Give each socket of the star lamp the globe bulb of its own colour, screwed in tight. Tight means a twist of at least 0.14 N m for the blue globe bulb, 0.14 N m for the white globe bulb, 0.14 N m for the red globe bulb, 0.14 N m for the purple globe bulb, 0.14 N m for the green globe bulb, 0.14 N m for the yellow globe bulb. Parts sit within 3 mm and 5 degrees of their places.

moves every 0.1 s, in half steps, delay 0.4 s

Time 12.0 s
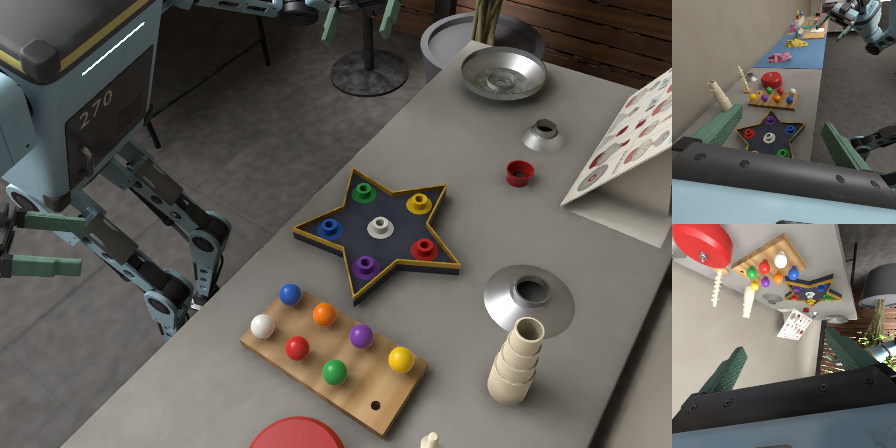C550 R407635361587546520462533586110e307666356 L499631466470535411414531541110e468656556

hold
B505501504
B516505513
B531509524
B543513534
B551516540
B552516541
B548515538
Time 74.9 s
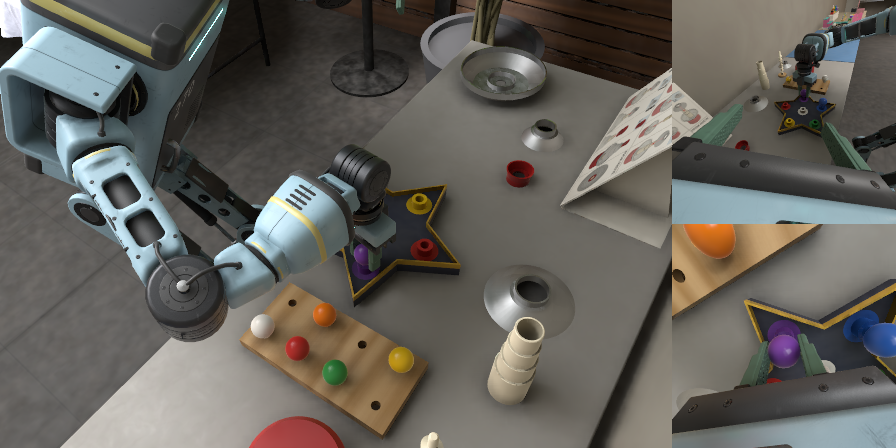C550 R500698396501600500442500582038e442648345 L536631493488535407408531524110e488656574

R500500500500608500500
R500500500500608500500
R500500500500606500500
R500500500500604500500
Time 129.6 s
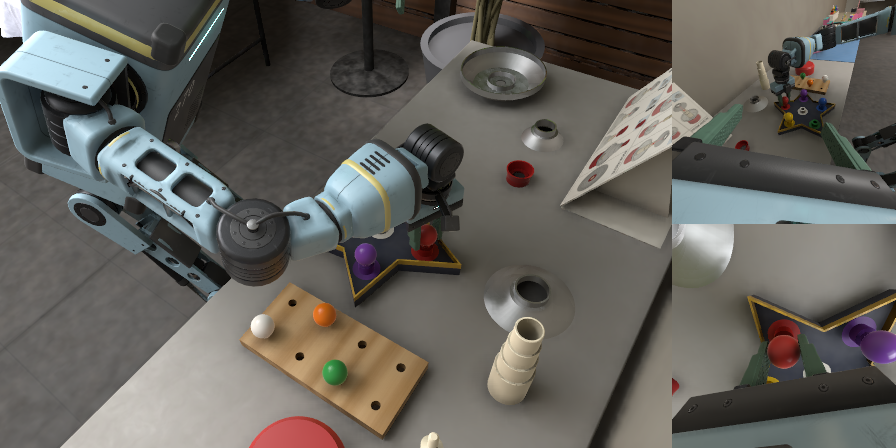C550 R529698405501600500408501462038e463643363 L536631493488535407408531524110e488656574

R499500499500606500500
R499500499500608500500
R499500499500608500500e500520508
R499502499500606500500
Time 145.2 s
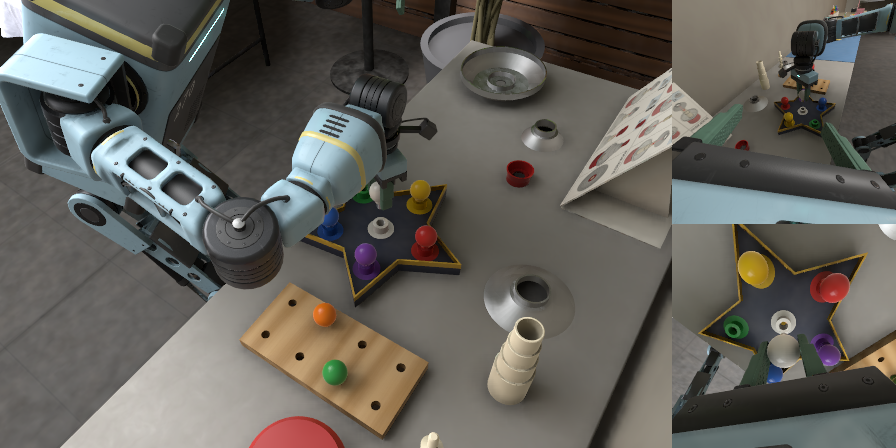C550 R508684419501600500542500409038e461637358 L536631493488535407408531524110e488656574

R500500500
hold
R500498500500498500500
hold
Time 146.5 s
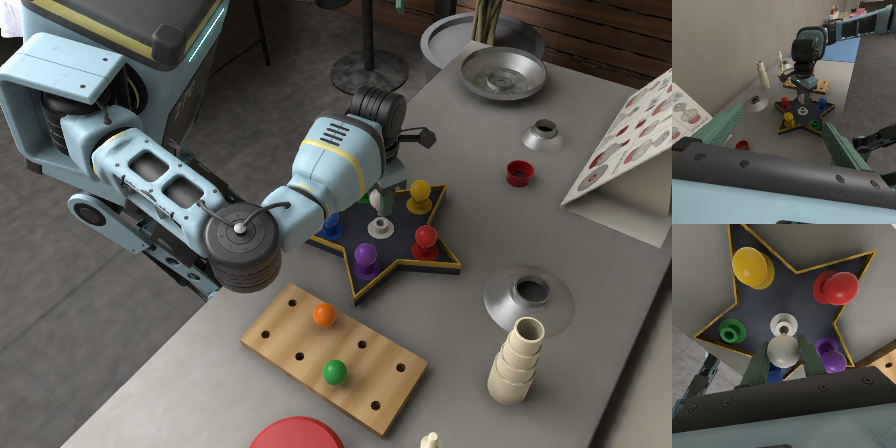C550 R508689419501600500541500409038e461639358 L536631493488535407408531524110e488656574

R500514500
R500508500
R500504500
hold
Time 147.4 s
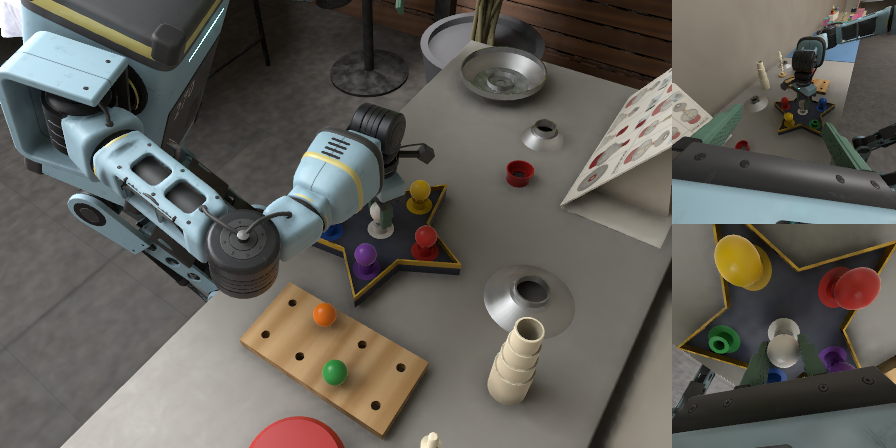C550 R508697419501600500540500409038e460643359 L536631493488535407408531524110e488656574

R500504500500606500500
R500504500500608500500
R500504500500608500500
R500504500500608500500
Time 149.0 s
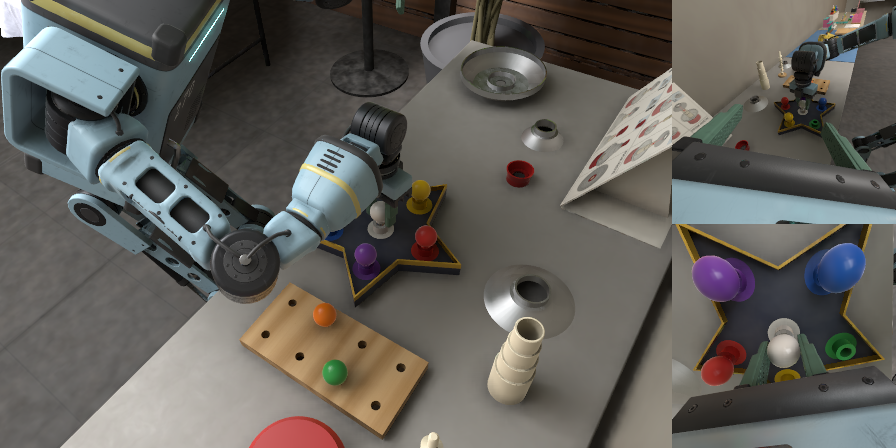C550 R509697420501600500438501578038e457657364 L536631493488535407408531524110e488656574

R499502499500608500500
R497502500500608500500
R497502500500606500500e490534524
R497502500500602500500
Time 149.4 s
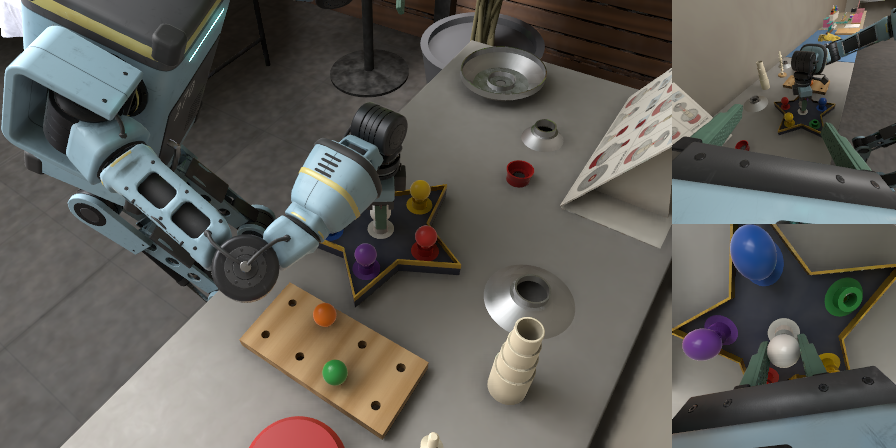C550 R509697419501600500515500599038e456662366 L536631493488535407408531524110e488656574

R497502500500584500500e496510507
R499502501501562501500e500490492
R499502501501532501500
R499502501500510500500
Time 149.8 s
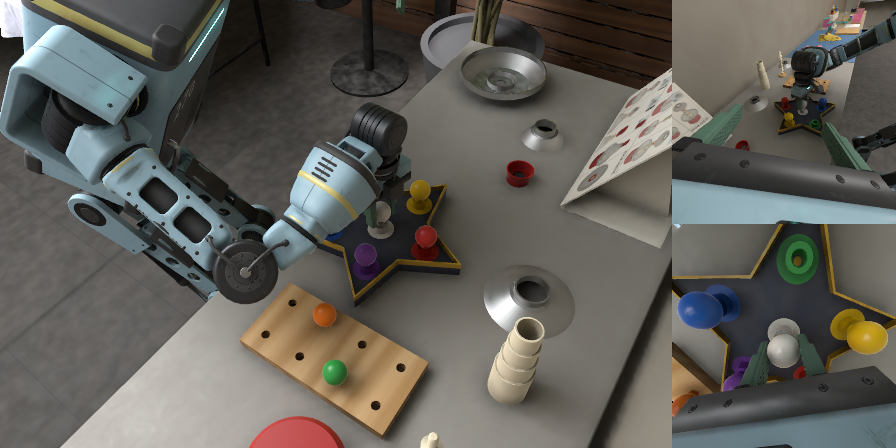C550 R509697419501600500582499557038e454668370 L536631493488535407408531524110e488656574

hold
hold
R499500501500476500510e506478480
R500500500500450500500e512452463
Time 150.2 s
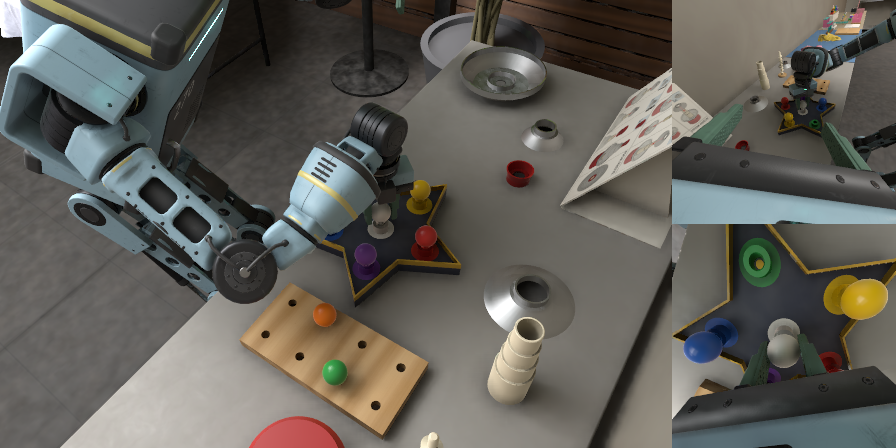C550 R509697419501600500598499522038e454668371 L536631493488535407408531524110e488656574

R500500500500422500500e516432456
R500498500500402500500
R500500500500396500500e507464482
R500500500501394501500
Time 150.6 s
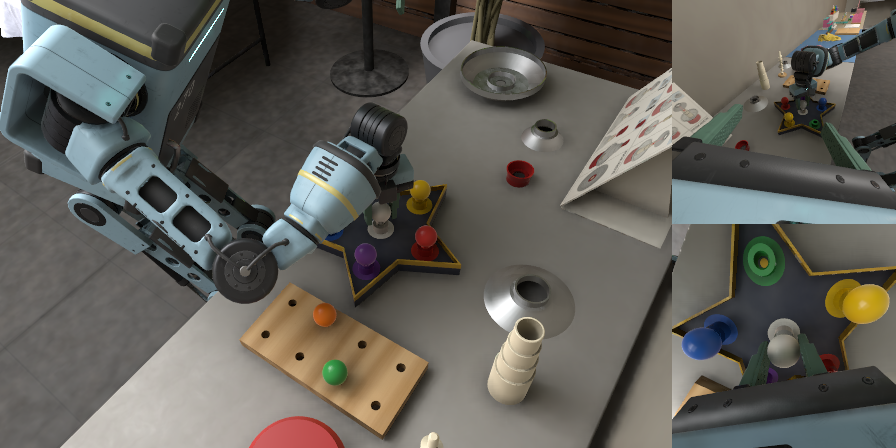C550 R508697419501600500594499533046e454667369 L536631493488535407408531524110e488656574

R501498499500394500500
R500500500500394500500
R500500500500394500500
R500500500500394500500
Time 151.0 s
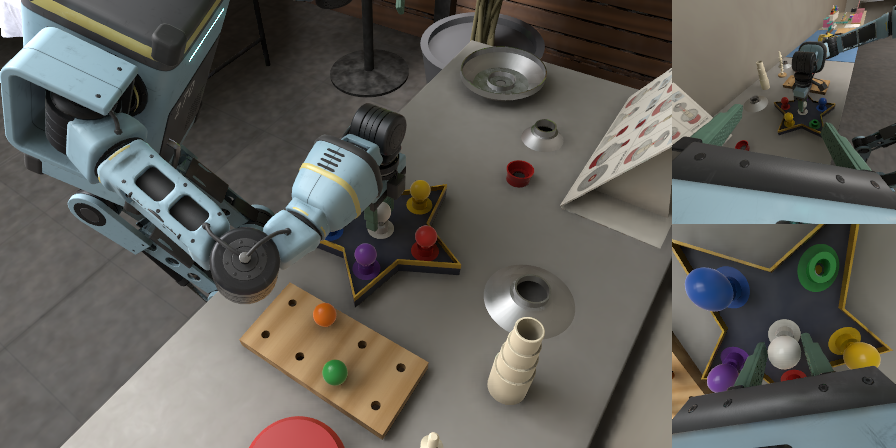C550 R508697419501600500548500588048e457655363 L536631493488535407408531524110e488656574

R500498500500392500500
R500500500500392500500
R501498501500394500500
R500500500500394500500
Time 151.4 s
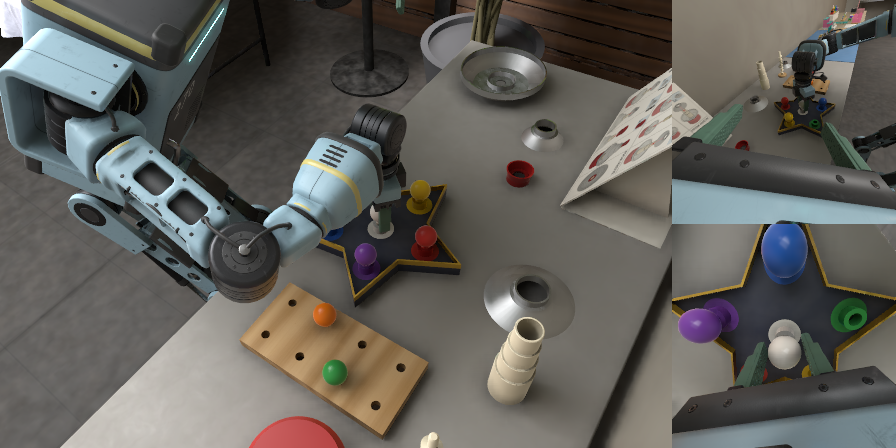C550 R508697419501600500469501595048e458651361 L536631493488535407408531524110e488656574

R500500500500394500500
R500500500500394500500
R500500500500394500500
R500500500500392500500
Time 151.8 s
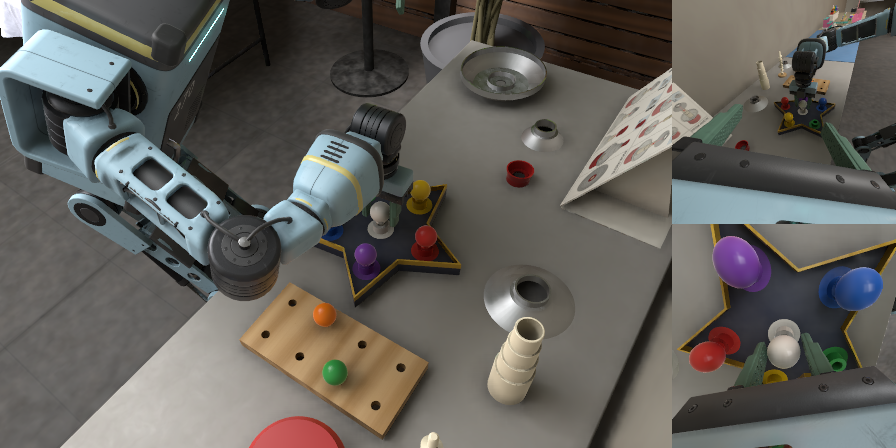C550 R509697420501600500409501542048e459647360 L536631493488535407408531524110e488656574

R500500500499392501500
R500498500499394501500
R500500500500394500500
R500500500500394500500
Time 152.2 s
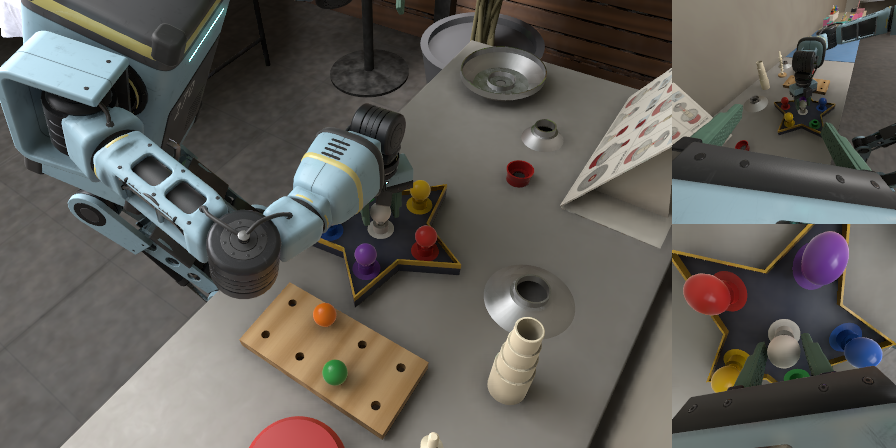C550 R509697420502600500407502463048e459644359 L536631493488535407408531524110e488656574

R500500500500392500500
R500500500500396500500
R500500500500416500500
R500500500500444500484
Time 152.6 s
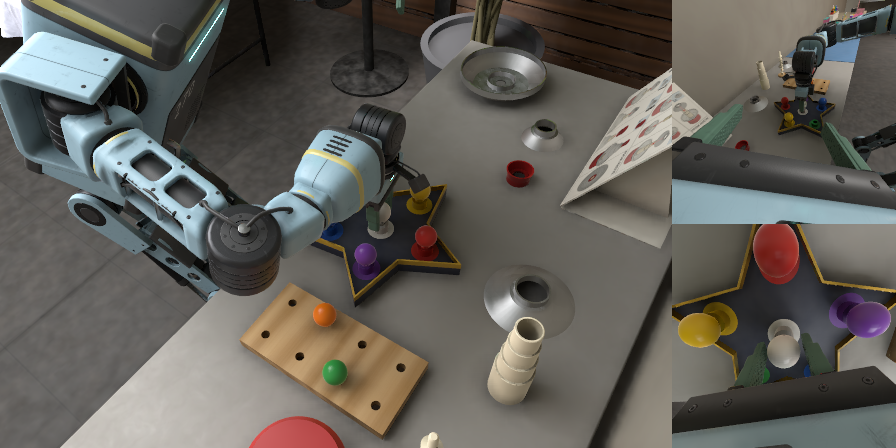C550 R508697419501600500463501407048e460641359 L536631493488535407408531524110e488656574

R500500500500490500500
R500500500500536500500
R500500500500574500500e500500500
R500500500500598500500
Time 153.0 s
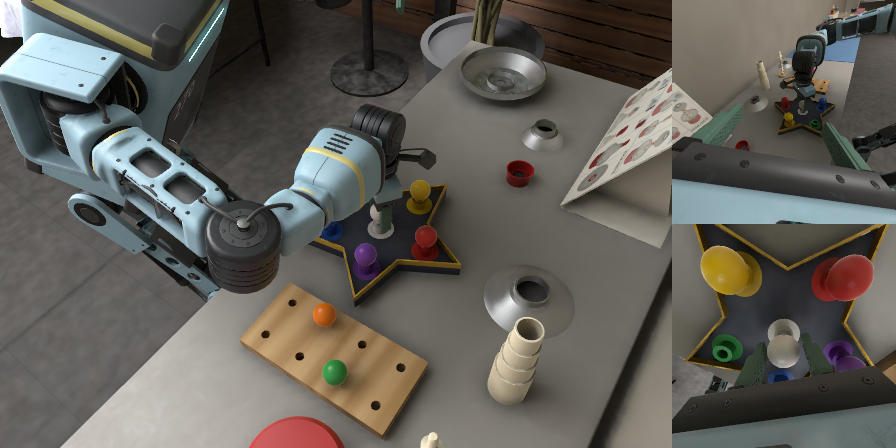C550 R508697419501600501531500405048e461639358 L536631493488535407408531524110e488656574

R500500500500606500493
R500500500500606500504
R500500500500606500500
R500500500501608501500
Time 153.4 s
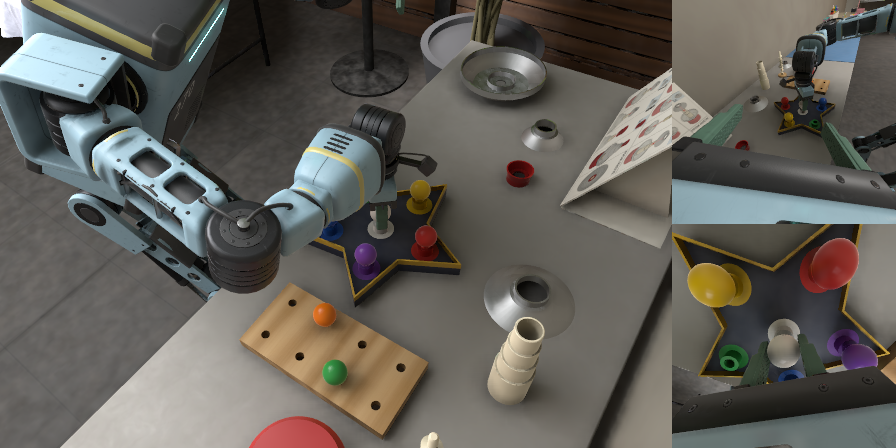C550 R508697420501600500497500400038e461639358 L536631493488535407408531524110e488656574

R500500500501606501500
R501500499500606500500
R500500497500608500500
R499500499500608500500
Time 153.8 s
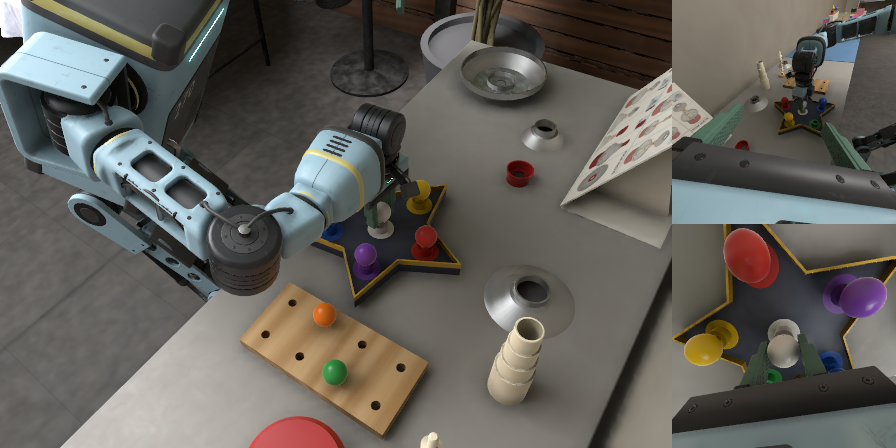C550 R508697420501600500425501434038e460641359 L536631493488535407408531524110e488656574

R499500499500606500500
R499500499500606500500
R499500499500608500500
R499500499500608500500
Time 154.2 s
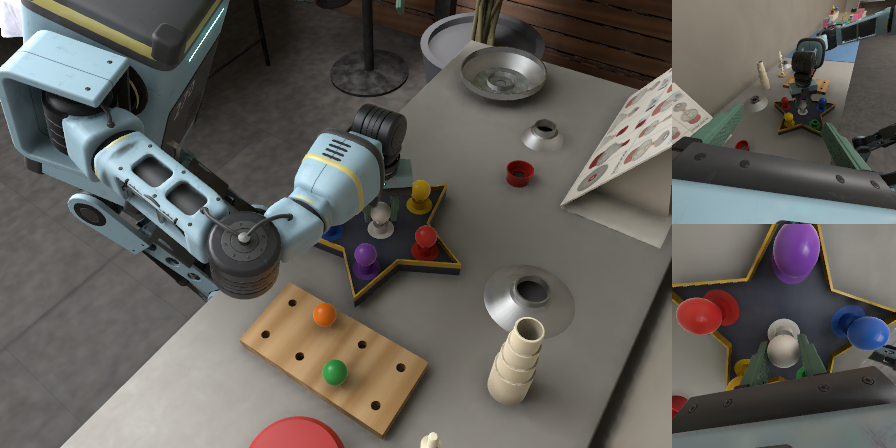C550 R509697420501600501400501509038e459645359 L536631493488535407408531524110e488656574

R499500499500606500500
R499500499500606500500
R499500499500606500500e497512506
R499500499500608500500
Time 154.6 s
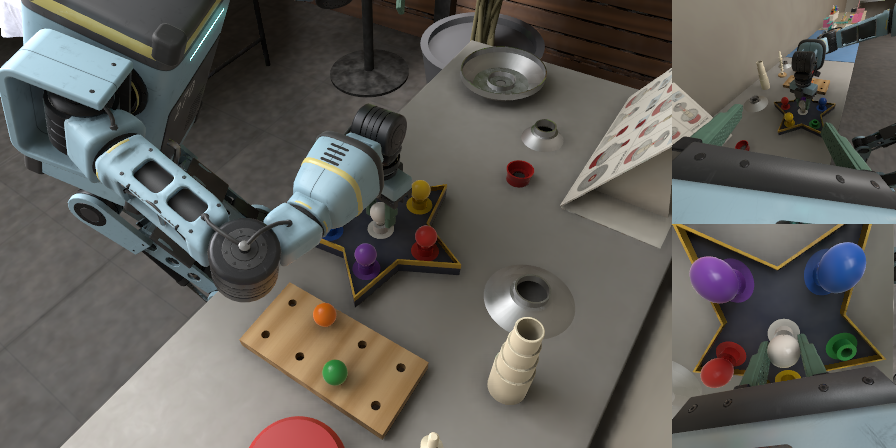C550 R509697420501600501439500579038e458649360 L536631493488535407408531524110e488656574

R499500499500608500500
R497500500500606500500
R497500500500606500500
R499500501501604501500
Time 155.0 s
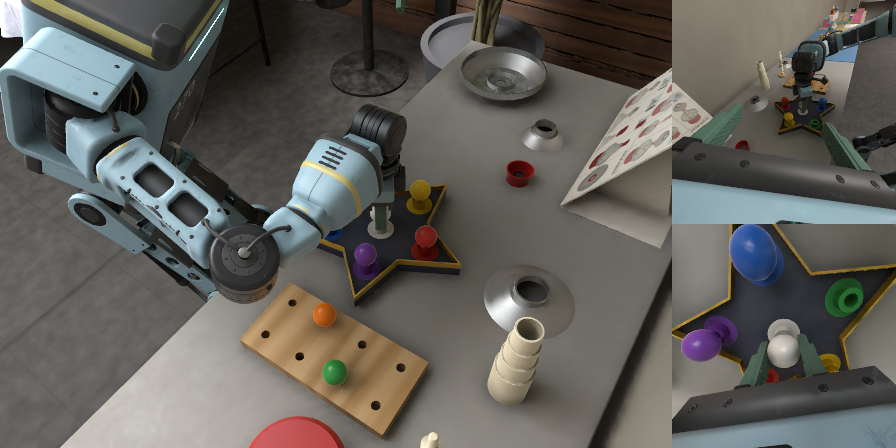C550 R509697420501600500515499599038e458652361 L536631493488535407408531524110e488656574

R499500501501584501500e501498499
R499500501500560500500
R500500500500532500500
R500500500500510500500
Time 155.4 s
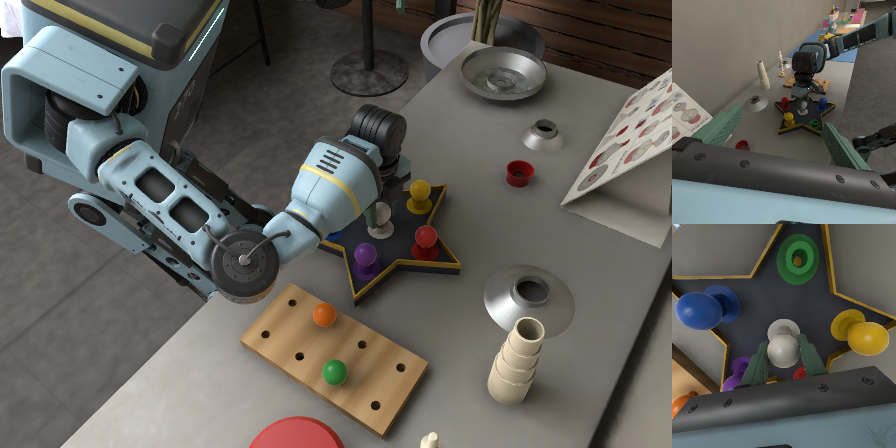C550 R509697419501600500582499557038e456657363 L536631493488535407408531524110e488656574

hold
hold
R500500500500478500510
R500500500500450500500
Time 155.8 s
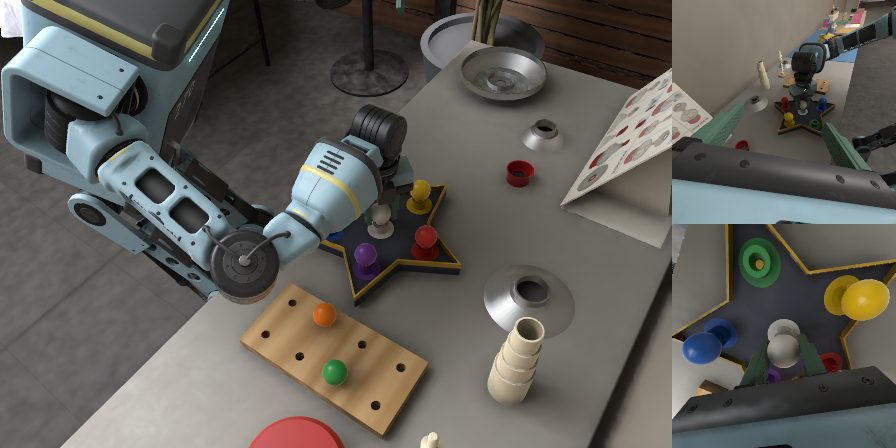C550 R509698419501600500598499522038e456657363 L536631493488535407408531524110e488656574

R500500500500424500500
R500500500500404500500
R500500500500396500500e506474489
R500500500500394500500
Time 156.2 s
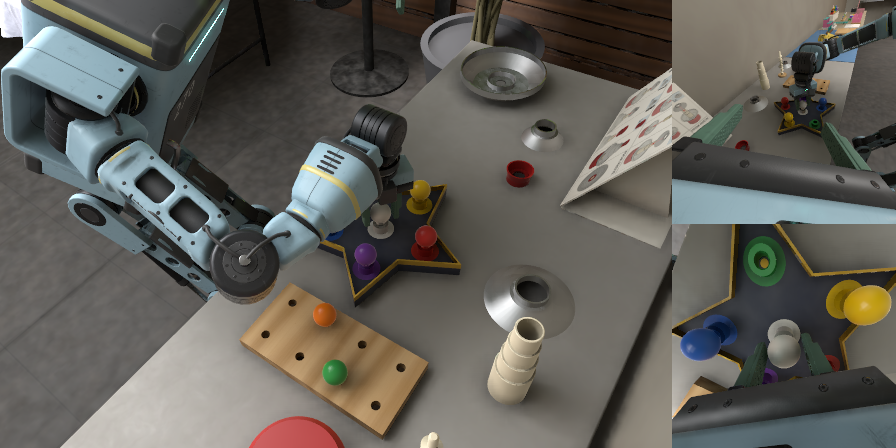C550 R509698419501600500594499534048e457657363 L536631493488535407408531524110e488656574

R500500500500394500500
R500500500500392500500
R500498500500392500500
R500498500500394500500
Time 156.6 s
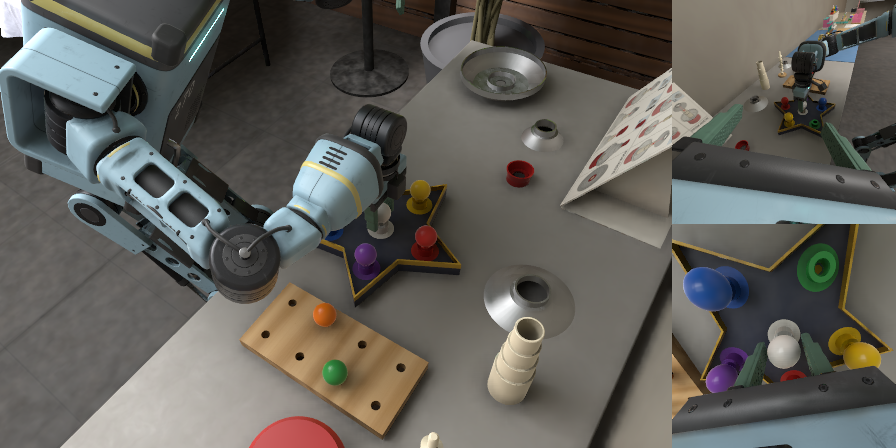C550 R509698419501600500548500588048e458653362 L536631493488535407408531524110e488656574

R500500500500394500500
R500500500500394500500
R500500500500394500500
R500500500500394500500
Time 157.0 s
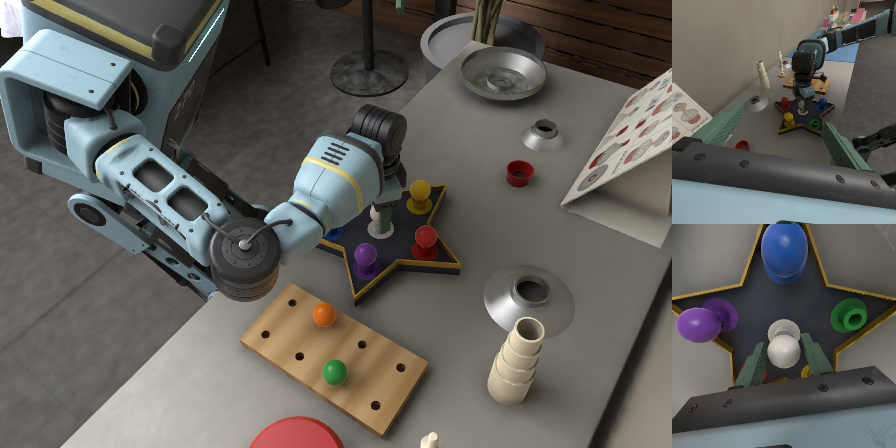C550 R509697420501600500469500595048e459648360 L536631493488535407408531524110e488656574

R500500500500392500500
R500500500500392500500
R499500499500394500500
R501498499500394500500
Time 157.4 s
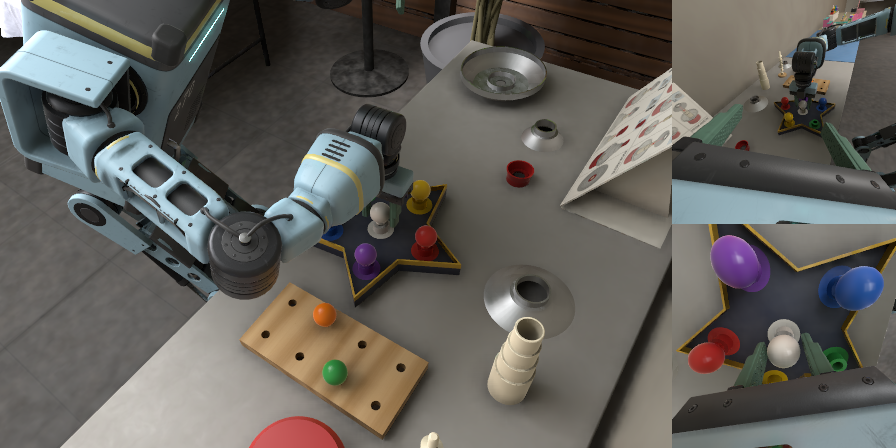C550 R508698420501600500410501543048e459645360 L536631493488535407408531524110e488656574

R500500500500392500500
R500500500500392500500
R500500500499394501500e504480499
R500500500499394501500
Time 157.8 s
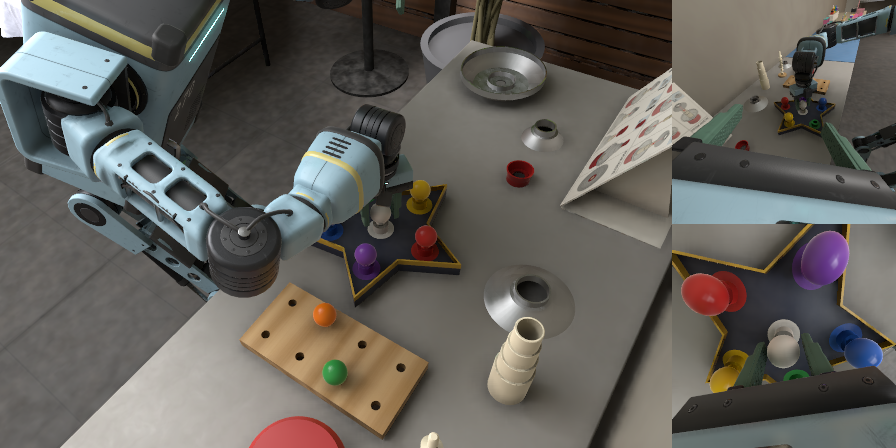C550 R508697419501600500407501463048e460642359 L536631493488535407408531524110e488656574

R500500500500394500500
R500500500500396500500
R500500500500414500500
R501500501500444500484
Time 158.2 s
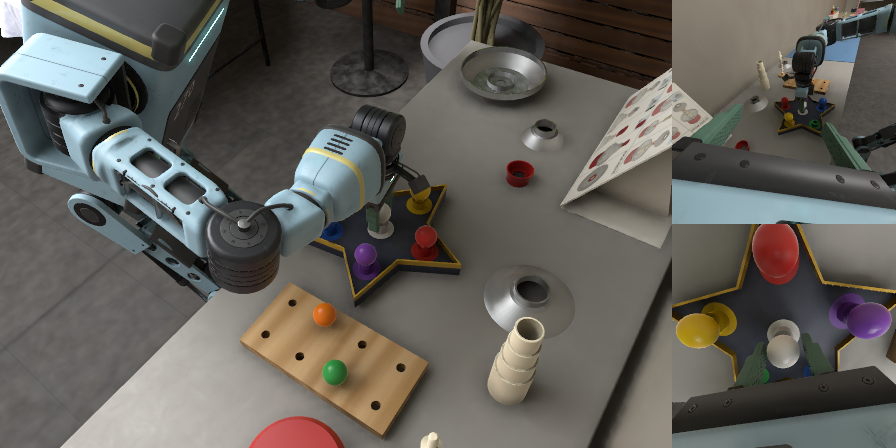C550 R508697419501600500464500407048e461639358 L536631493488535407408531524110e488656574

R500500500500492500500
R500500500500536500500
R500500500500572500500
R500500500500596500500
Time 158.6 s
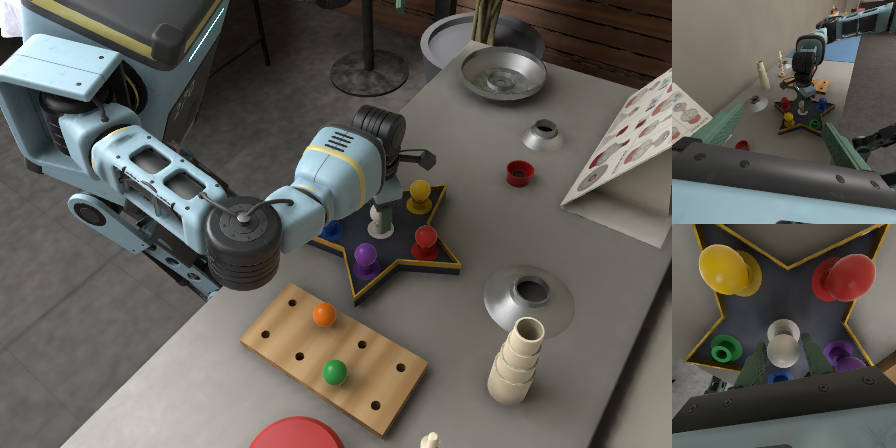C550 R508698419501600500532500405048e461637358 L536631493488535407408531524110e488656574

R500500500500606500493
R500500500500608500504
R500500500500608500500e497506500
R500500500501608499500
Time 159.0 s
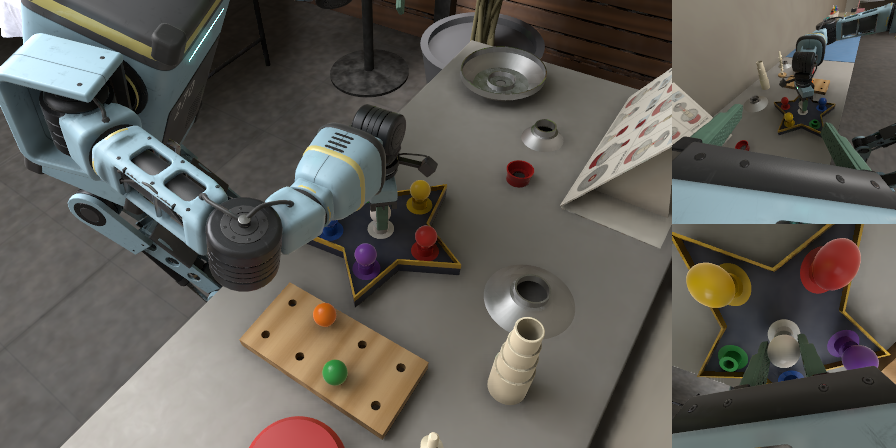C550 R509698420501600500498500400038e461637358 L536631493488535407408531524110e488656574

R500500500501606499500
R500500500500606500500
R500500500500606500500
R500500500501608499500
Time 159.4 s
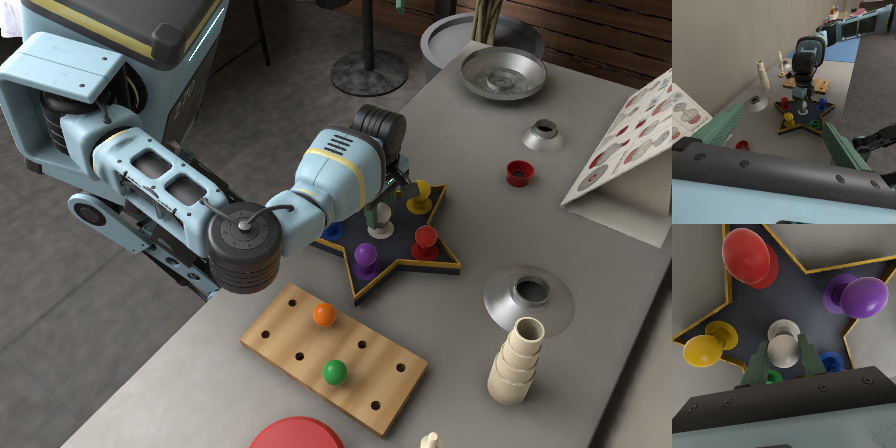C550 R509698420501600500425501434038e461640359 L536631493488535407408531524110e488656574

R500500500501608499500
R500500500500606500500
R500500500500606500500e499510501
R500500500500608500500
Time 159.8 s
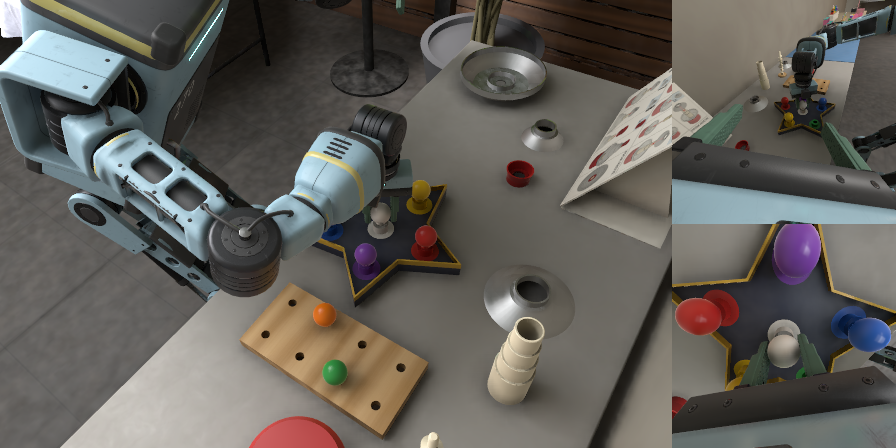C550 R509698420501600500400501509038e460643359 L536631493488535407408531524110e488656574

R500500500500608500500
R500500500500606500500
R500502500500606500500
R500502500500608500500
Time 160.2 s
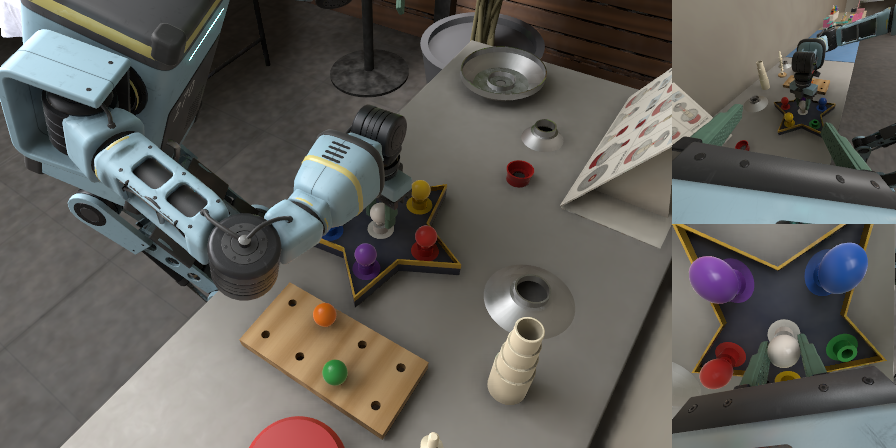C550 R509698420501600500438500579038e459646360 L536631493488535407408531524110e488656574

R500502500500608500500
R500502500500606500500
R500502500500606500500
R500502500500602500500
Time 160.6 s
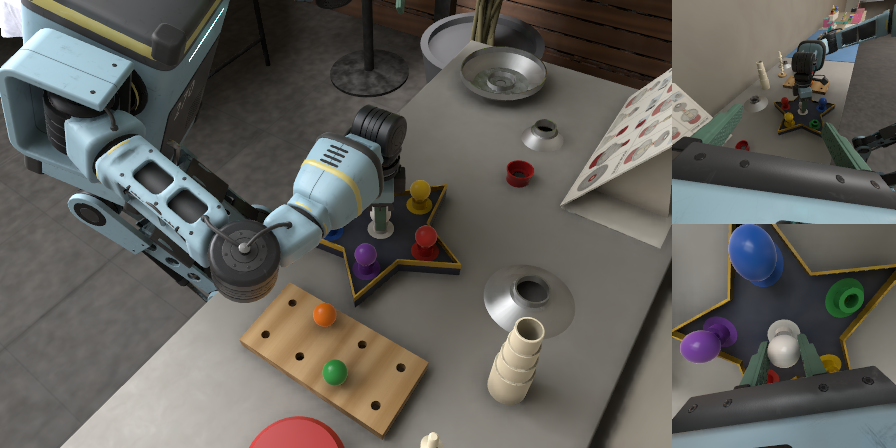C550 R509698420501600500515499599038e458650361 L536631493488535407408531524110e488656574

R500502500500584500500e496512504
R500502500500562500500
R500502500500532500500
R500502500500510500500
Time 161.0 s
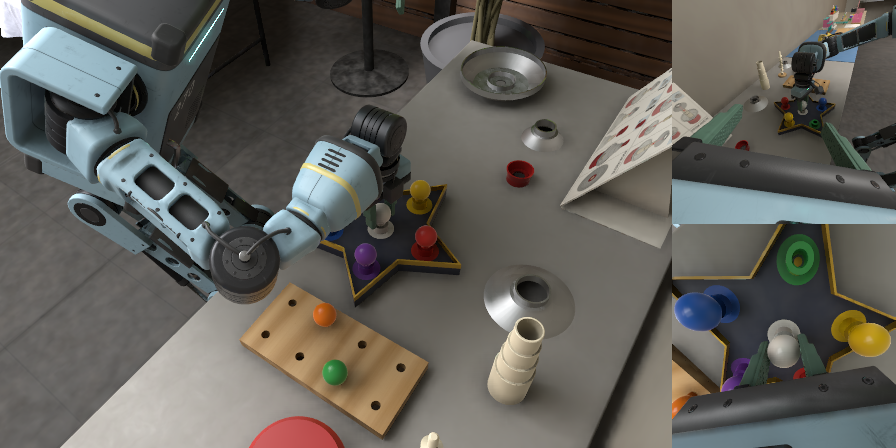C550 R509698420501600500582499557038e457654362 L536631493488535407408531524110e488656574

hold
hold
R500500500500476500510
R500500500500450500500
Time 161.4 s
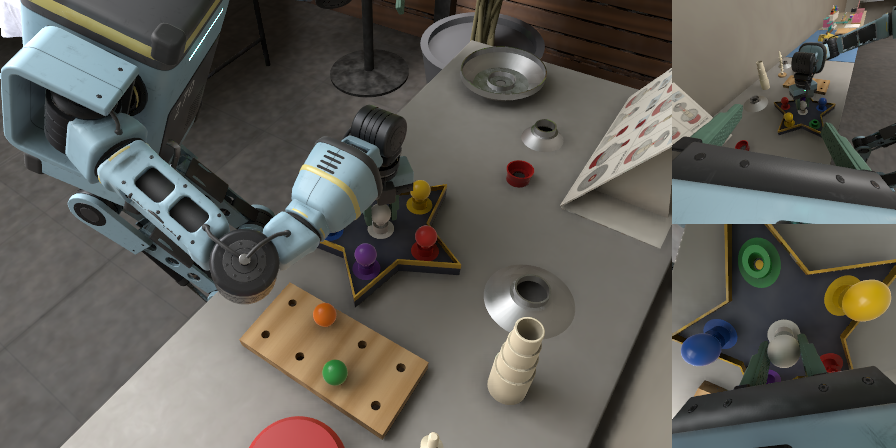C550 R509698420501600500598499522038e457657363 L536631493488535407408531524110e488656574

R500500500500424500500
R500500500500404500500
R500500500500396500500
R500500500500394500500
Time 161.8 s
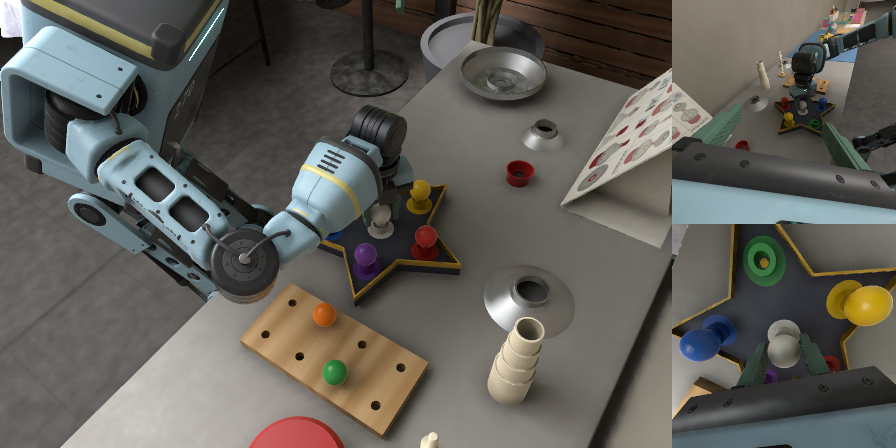C550 R509698419501600500594499534048e457656363 L536631493488535407408531524110e488656574

R500500500500394500500
R500500500500394500500
R500498500500392500500
R500500500500392500500
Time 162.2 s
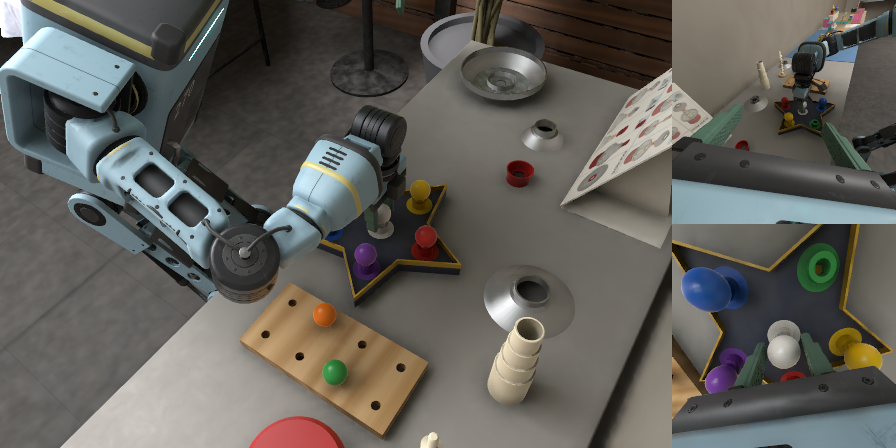C550 R509698420501600500548500588048e458653362 L536631493488535407408531524110e488656574

R500500500500392500500
R500500500500394500500
R500500500500394500500
R500500500500394500500
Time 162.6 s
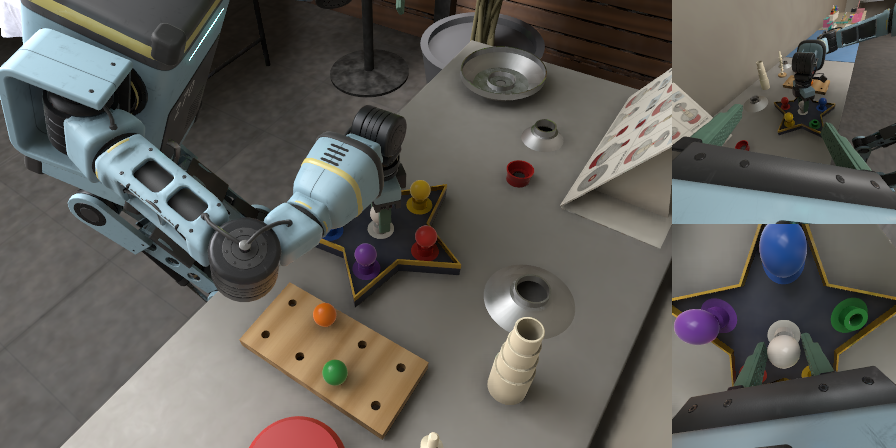C550 R508698420501600500469500595048e459649360 L536631493488535407408531524110e488656574

R500500500500394500500
R501498499500392500500
R499500499500392500500
R500500500500394500500
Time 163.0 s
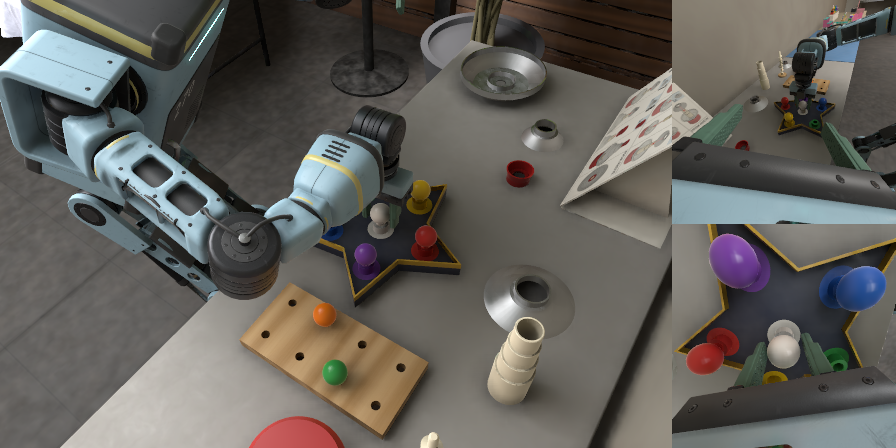C550 R508698420501600500414501551048e459645360 L536631493488535407408531524110e488656574

R500500500499394501500e504482499
R500500500500392500500
R500500500500392500500
R500500500500394500500
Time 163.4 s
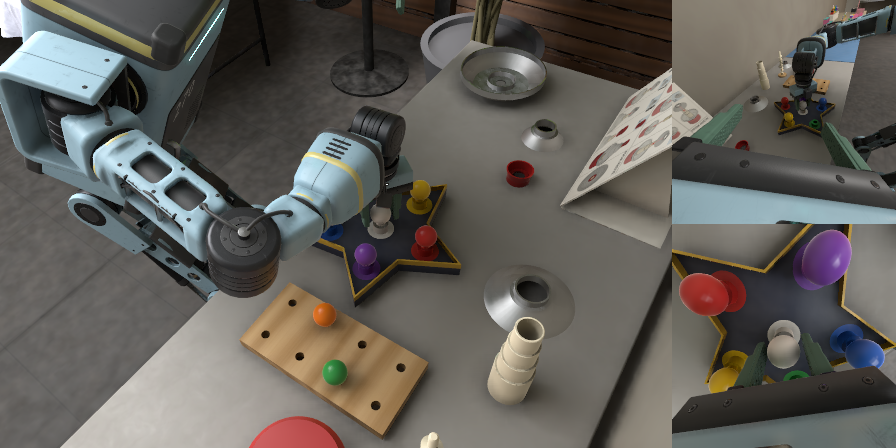C550 R508698419501600500407501463048e460642359 L536631493488535407408531524110e488656574

R501498501500394500500
R500500500500396500500
R500500500499416501500
R500500500500444500484
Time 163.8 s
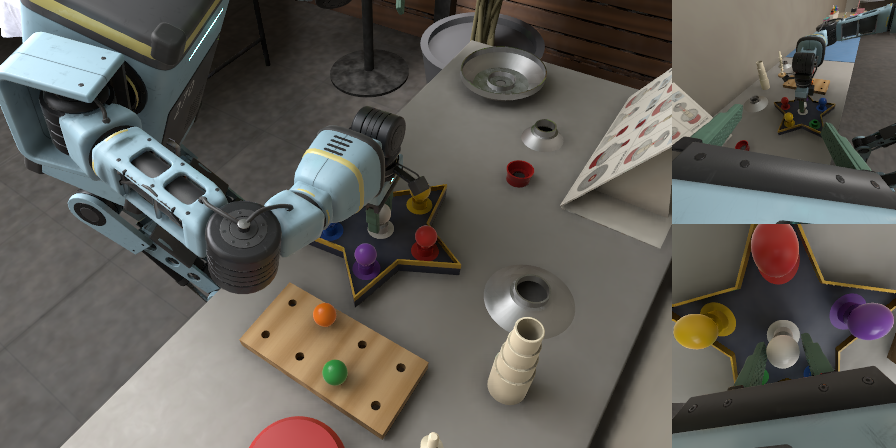C550 R508698419501600500464501407048e460639358 L536631493488535407408531524110e488656574

R500500500500490500500
R500500500500536500500
R500500500500574500500
R500500500500596500500e500504500
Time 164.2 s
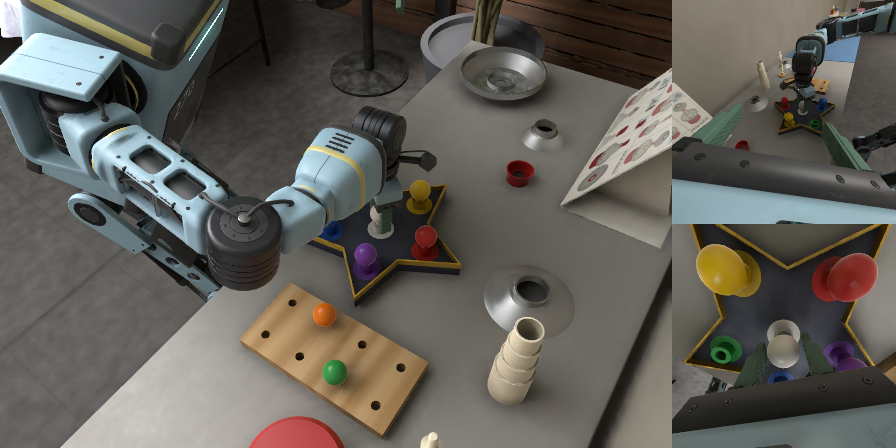C550 R509698420501600500531500405048e461637358 L536631493488535407408531524110e488656574

R500500500500606500493
R500500500500608500504
R500500500500606500500
R500500500500606500500
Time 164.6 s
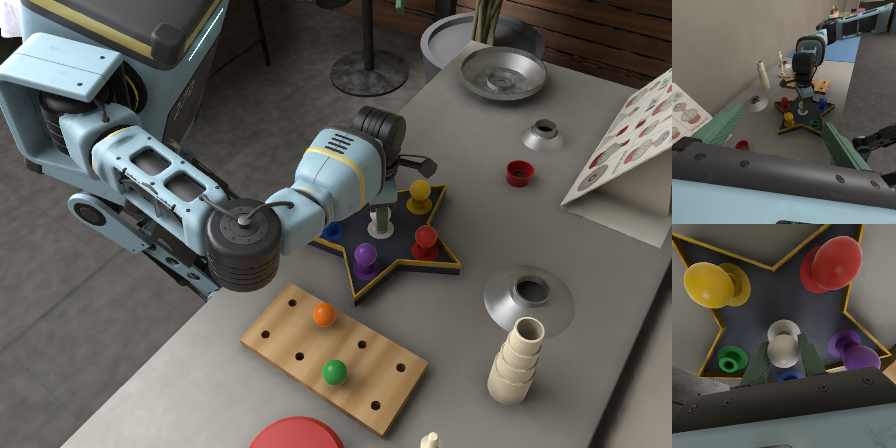C550 R508698420501600501497501400038e461638358 L536631493488535407408531524110e488656574

R500500500500608500500
R500500500500608500500
R500500500500606500500
R499500499500606500500
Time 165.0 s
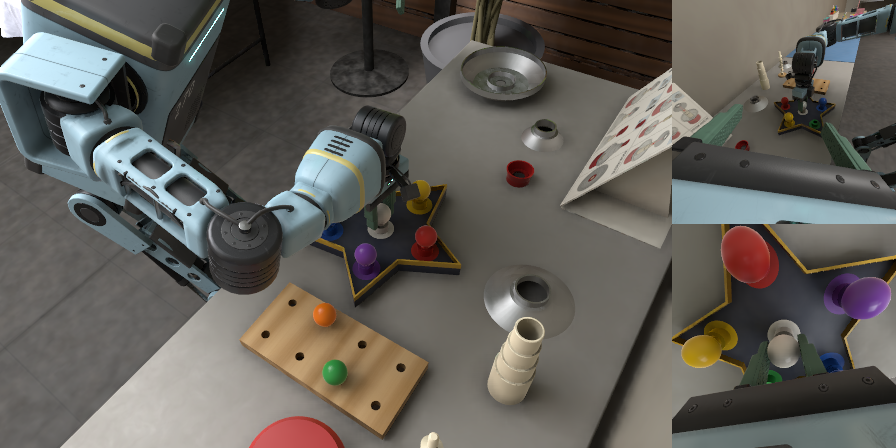C550 R508698420501600500425501433038e460640359 L536631493488535407408531524110e488656574

R499500499500608500500e497508500
R500500500500608500500
R500500500500606500500
R499500499501606499500
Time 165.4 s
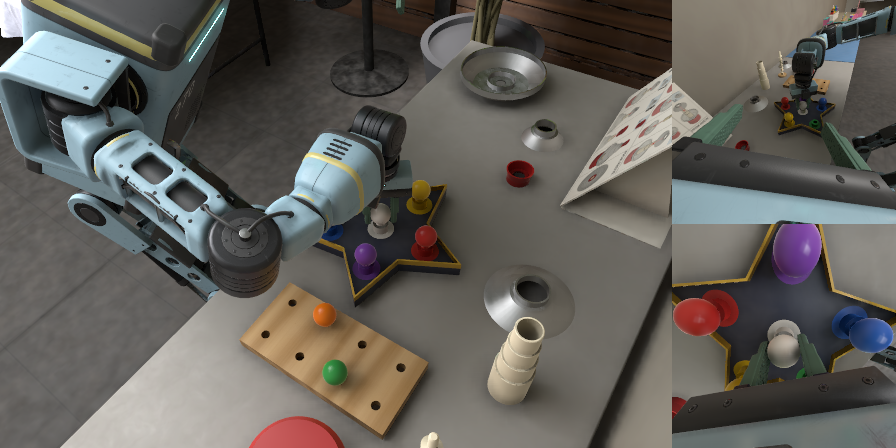C550 R509698420501600500400501509038e460643359 L536631493488535407408531524110e488656574

R499500499500608500500
R499500499500608500500
R499500499500608500500
R500500500500606500500
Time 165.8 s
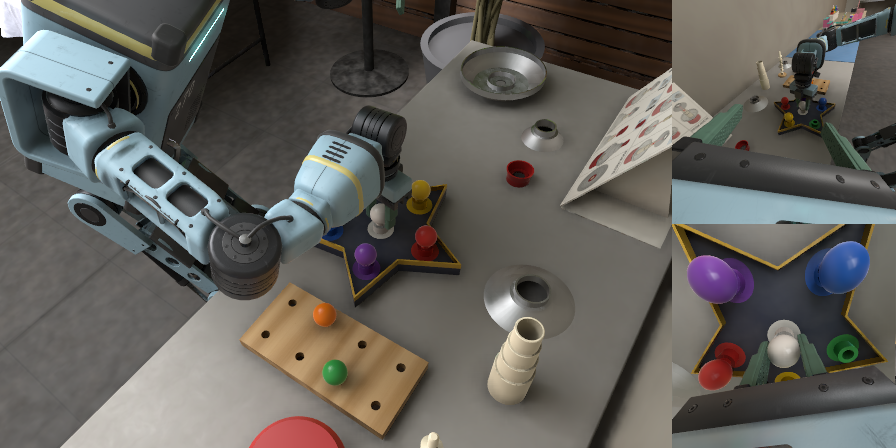C550 R509698420501600500438500579038e459646360 L536631493488535407408531524110e488656574

R500500500500606500500
R500500500500606500500
R500500500500608500500e496514504
R500500500500606500500
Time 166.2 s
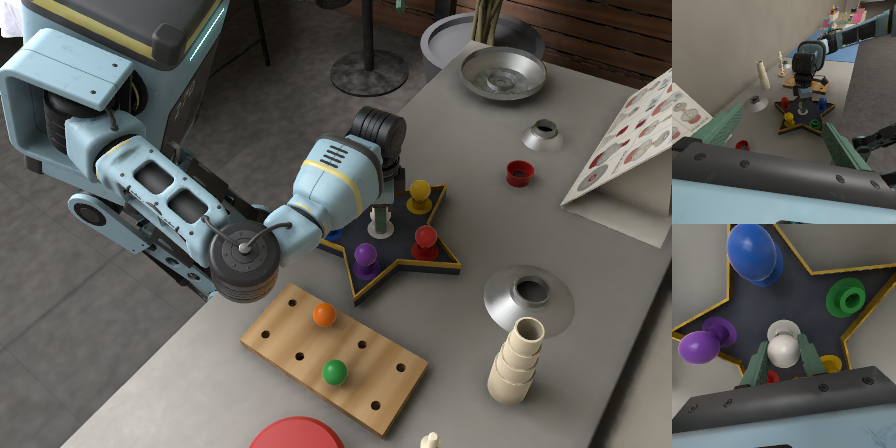C550 R509698420501600500515500599038e458650361 L536631493488535407408531524110e488656574

R500500500500586500500
R499502501501564499500
R500502500500536500500
hold
